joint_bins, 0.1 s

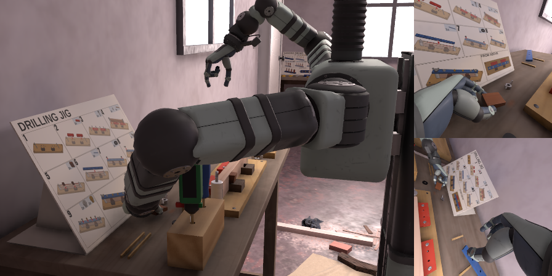R joints 159 74 62 115 81 -24 -73, 407 -319 289, 0 0 -100, 87 50 0, 26, tips 13 13 104, 13 66 105, 5 36 62, -8 34 55. L joints 91 49 53 109 -5 0 -39, 470 49 25, -22 -74 -63, -96 30 -1, 14, tips 13 -20 104, 12 -57 105, 5 -37 56, -9 -34 50. Torso joints 713. Base. Camera 84 943 432, 26 -94 -23, -96 -27 0

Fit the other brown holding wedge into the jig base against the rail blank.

128 128 128 128 128 128 128 82 128 128 128 128 128 128 128 128 128 128 128 128 142 126 127 133 141 128 128 1 128 128 128 128 128 128 128 128 128 128 128 128 128 128 128 128
